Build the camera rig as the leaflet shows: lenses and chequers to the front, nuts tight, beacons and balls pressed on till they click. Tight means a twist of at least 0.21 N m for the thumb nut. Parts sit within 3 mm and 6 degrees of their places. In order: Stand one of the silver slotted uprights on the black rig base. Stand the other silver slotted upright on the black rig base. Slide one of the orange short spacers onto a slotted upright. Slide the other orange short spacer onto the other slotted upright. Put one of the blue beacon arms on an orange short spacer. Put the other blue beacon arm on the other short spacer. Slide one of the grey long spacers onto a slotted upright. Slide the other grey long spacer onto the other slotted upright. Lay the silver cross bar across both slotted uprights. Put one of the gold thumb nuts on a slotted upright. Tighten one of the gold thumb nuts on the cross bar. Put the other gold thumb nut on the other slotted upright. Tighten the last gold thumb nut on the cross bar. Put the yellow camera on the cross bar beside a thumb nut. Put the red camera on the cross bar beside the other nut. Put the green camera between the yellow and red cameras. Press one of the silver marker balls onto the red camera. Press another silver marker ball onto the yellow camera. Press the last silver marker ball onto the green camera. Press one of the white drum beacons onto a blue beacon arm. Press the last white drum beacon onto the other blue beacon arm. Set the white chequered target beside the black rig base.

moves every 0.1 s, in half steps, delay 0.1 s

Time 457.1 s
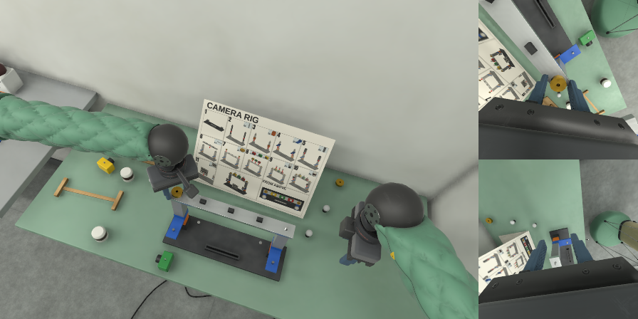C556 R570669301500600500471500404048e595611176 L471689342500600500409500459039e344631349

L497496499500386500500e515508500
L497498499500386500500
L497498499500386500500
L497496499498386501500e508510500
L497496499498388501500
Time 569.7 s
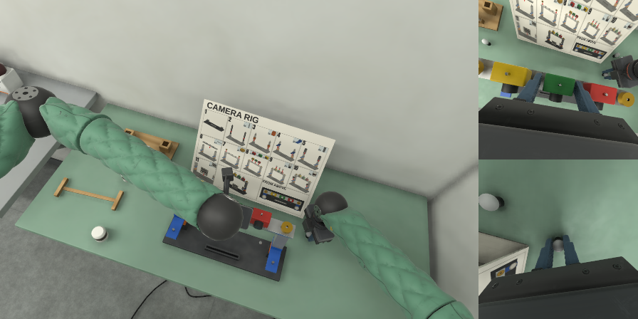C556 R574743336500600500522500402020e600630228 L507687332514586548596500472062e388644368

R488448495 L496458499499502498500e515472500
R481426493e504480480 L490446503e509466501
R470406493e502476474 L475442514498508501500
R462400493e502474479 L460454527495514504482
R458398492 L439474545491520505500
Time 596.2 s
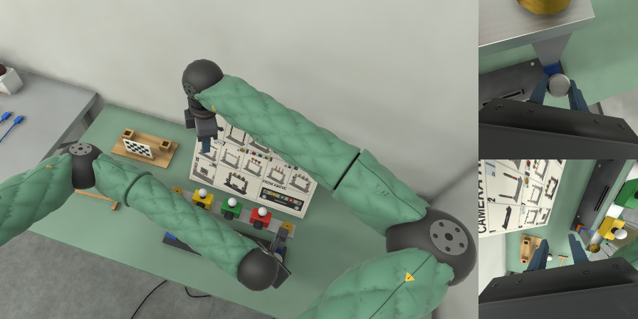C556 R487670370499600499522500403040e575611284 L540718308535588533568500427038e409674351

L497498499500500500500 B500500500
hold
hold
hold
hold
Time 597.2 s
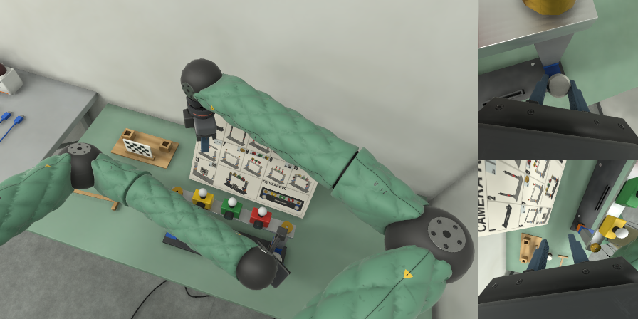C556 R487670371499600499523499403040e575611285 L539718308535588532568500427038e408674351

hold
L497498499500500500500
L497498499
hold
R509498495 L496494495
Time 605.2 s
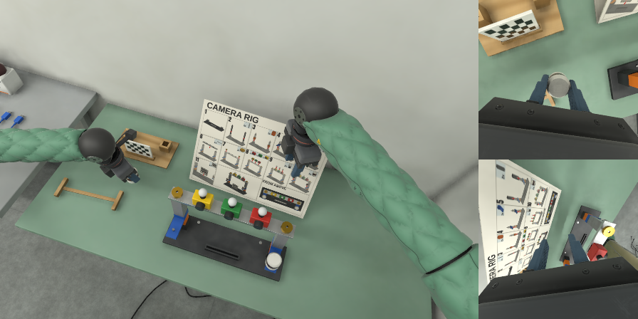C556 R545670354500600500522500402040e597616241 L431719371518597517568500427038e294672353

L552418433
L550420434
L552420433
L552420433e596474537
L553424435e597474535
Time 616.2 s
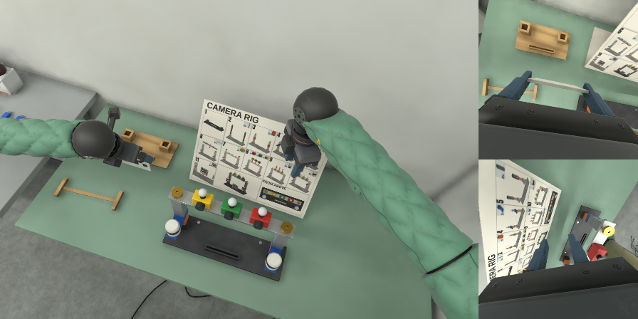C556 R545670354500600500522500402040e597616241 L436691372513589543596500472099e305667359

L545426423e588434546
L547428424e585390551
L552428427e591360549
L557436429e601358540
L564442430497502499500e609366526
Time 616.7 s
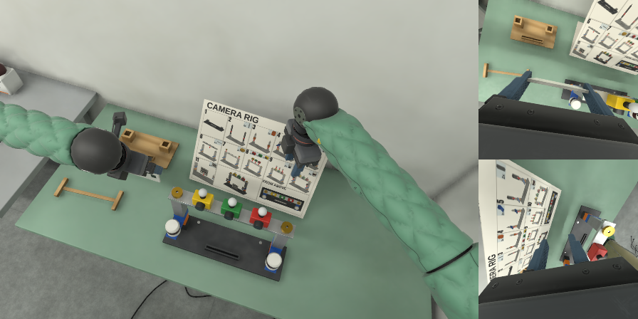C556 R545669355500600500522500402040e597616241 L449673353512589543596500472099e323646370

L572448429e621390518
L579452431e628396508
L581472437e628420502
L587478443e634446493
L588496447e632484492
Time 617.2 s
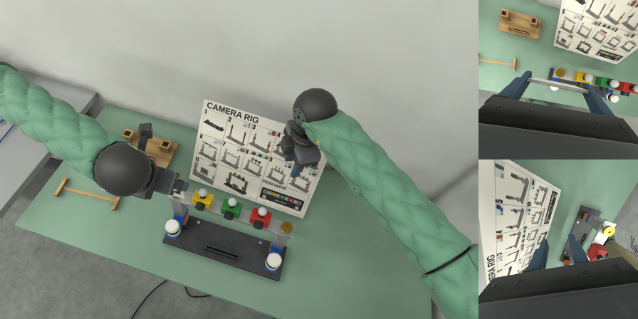C556 R545670354500600500522500402040e597617241 L468661336513590542596500471099e350617374

L591522450e634512487
L588534460e621522485
L579554465e610536482
L562570472e591544482
L542586480e567552485
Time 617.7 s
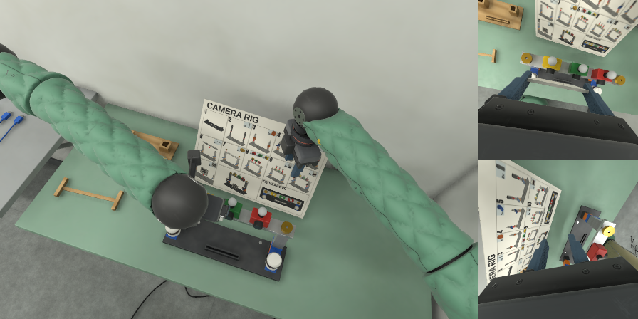C556 R545670354500600500522500402040e597615242 L492667324513590542596500471099e378618371

Re502506493 L528598489e549558489
L517608493e540566487
Re503508495 L513610494e532568490
L511612494e533568485
L511610494e529566487
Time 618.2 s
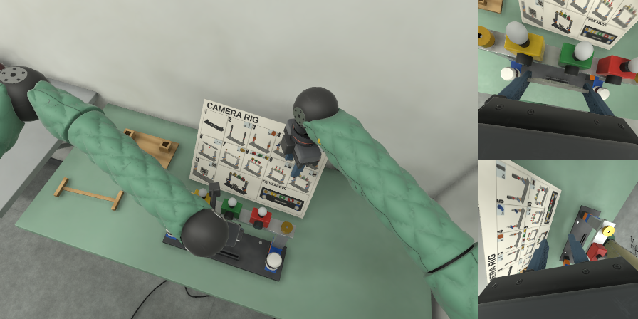C556 R545669354500600500522500402040e597615242 L500690321513590542596500471099e387632368

L511604494e531562484
L507592496500502500500e525554486
L505572496
L501550496
L499528498
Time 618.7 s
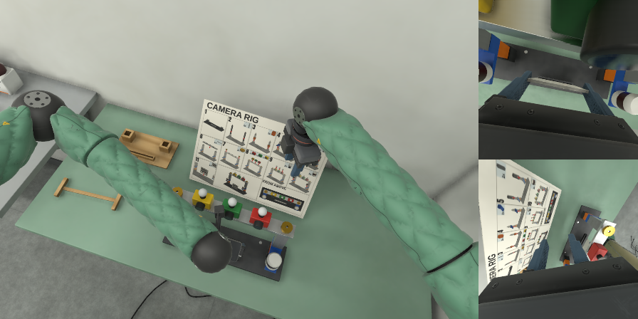C556 R545669355500600500522500402040e597615242 L503717321513590542596500471099e391646366

L497512499
hold
hold
hold
hold
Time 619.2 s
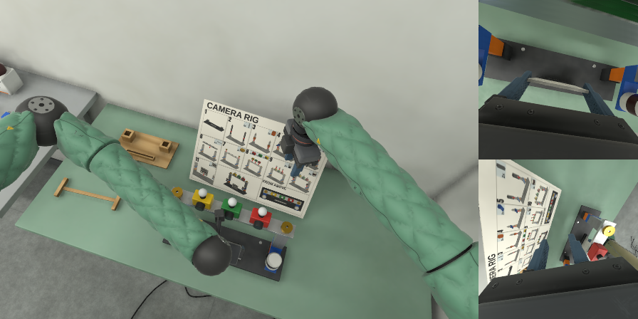C556 R545670355500600500522500402040e597615242 L503723321513590542596500470099e391649366

L497500499
L497504499
L497508499
L499508498
L497510499
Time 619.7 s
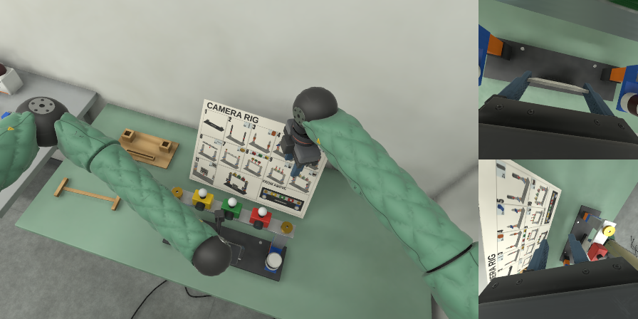C556 R545670355500600500522500402040e597615242 L503723321513590542596500470099e391650365

L497510499
L497510499
L497510499
L497510499
L497510499e517508493
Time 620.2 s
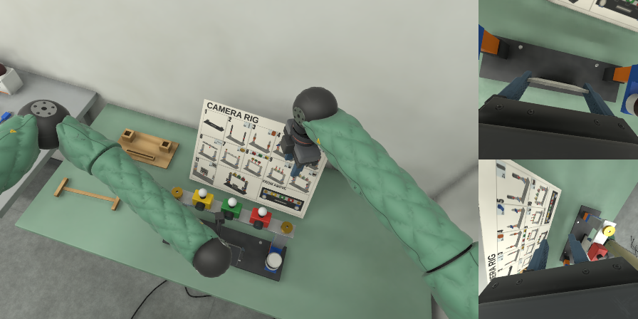C556 R545670355500600500522500402040e597615242 L503727320513590542596500470099e391652365

L497510499e518506492
L497510499e517508493
L497508499e515508493
Le515508493
L497498499 B500500500
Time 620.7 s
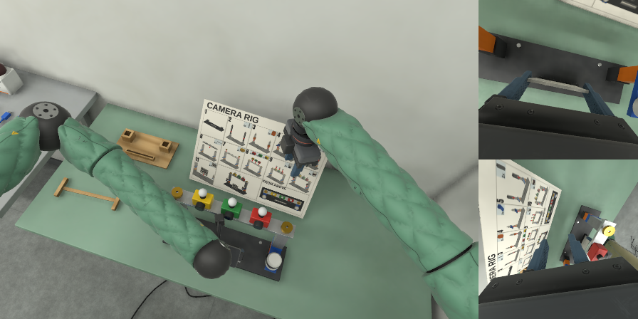C556 R545670355500600500522500402040e597615242 L503729321513590542596500471099e392653365

hold
hold
hold
hold
hold
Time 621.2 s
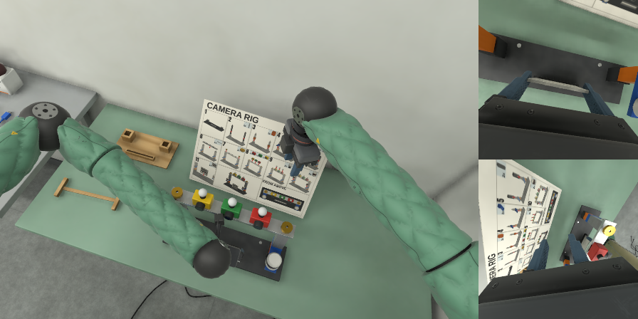C556 R544670355500600500522500402040e597615242 L503729321513590542596500471099e391653365

L499498498500500500514
hold
hold
hold
hold
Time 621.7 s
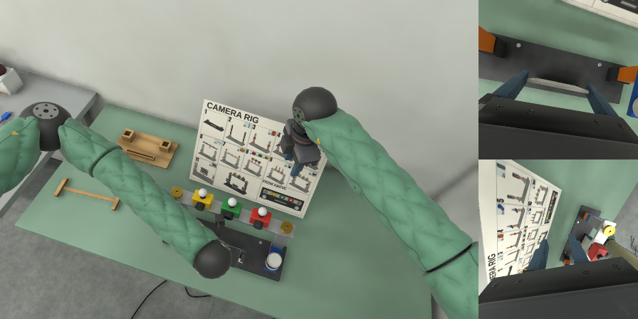C556 R544670355500600500522500402040e597615242 L503729321513590542596500471110e392653364

L496490495
L494480489
L492466482
L490458474
L485450461e525484494
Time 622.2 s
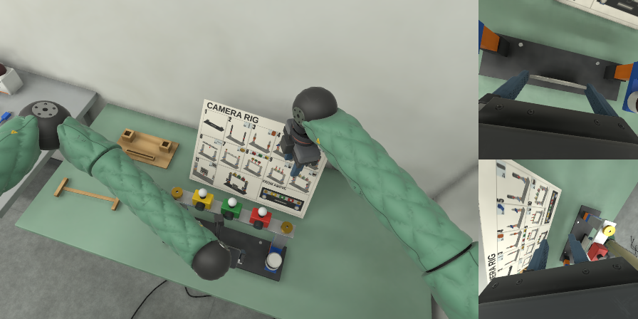C556 R544670355500600500522500402040e597615242 L503727319513590542596500471110e392652365

L481450447e531482492
L477452434e533486492
L474460424e541498485
L472462417e545500484
L474462416e547500483
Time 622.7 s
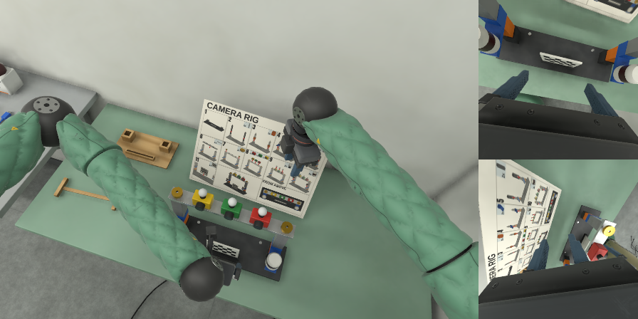C556 R545670355500600500522500402040e597616242 L498714304513590542596500470110e396648364

L473464422e553482481
L475468428e561448481
L482478449e550454484
L487484466e534480487
L491492484e518498492
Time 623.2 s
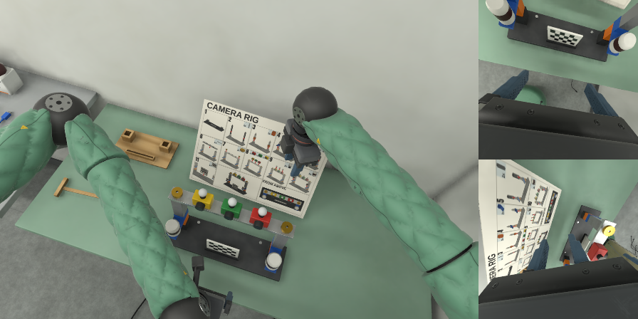C556 R545669355500600500522500402040e597615242 L493706287513590542595500470110e407640361

Le513502494
hold
hold
hold
hold
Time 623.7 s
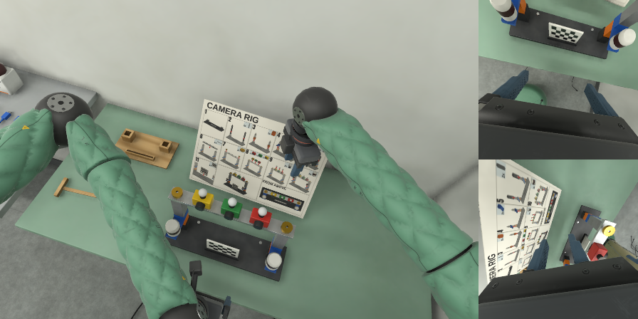C556 R545670355500600500522500402040e597615242 L492705284513590542596500470110e408640360

hold
hold
hold
hold
hold
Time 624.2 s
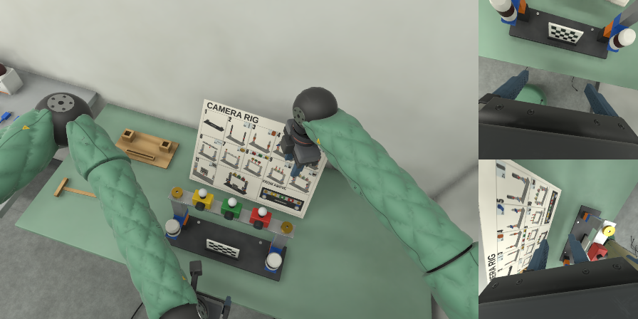C556 R545670355500600500522500402040e597615242 L492705284513590542596500470110e408640360

hold
hold
hold
hold
hold
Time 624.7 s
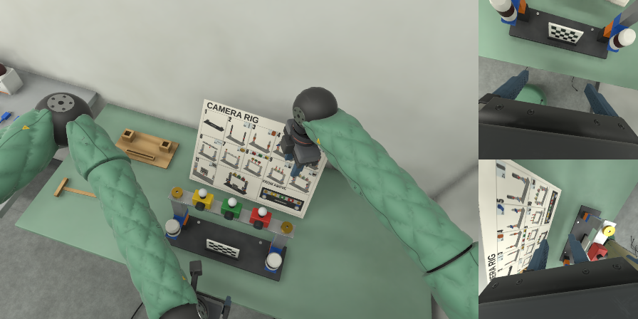C556 R545670355500600500522500402040e597615242 L492705284513590542596500470110e408640360

hold
hold
hold
hold
hold
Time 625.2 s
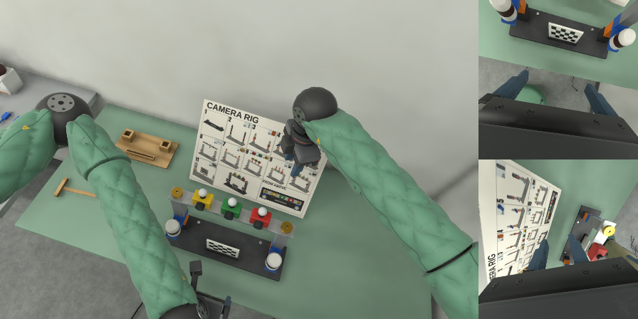C556 R545670355500600500522500402040e597615242 L492705284513590542596500470110e408640360

done
